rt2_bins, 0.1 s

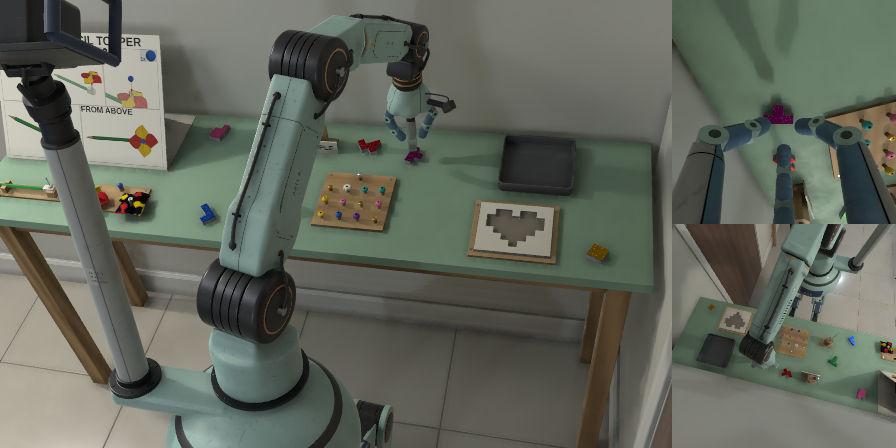R 549 -143 67, 1 0 -100, -70 72 -1, 31, tips 0 -26 146, 20 11 146, -19 11 146. Base. Camera -732 -447 1239, 63 25 -73, 24 -96 -12

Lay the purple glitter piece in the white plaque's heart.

0 130 128 121 128 128 128 188 128 128 128 128 128 128 128 128 128 128 128 128
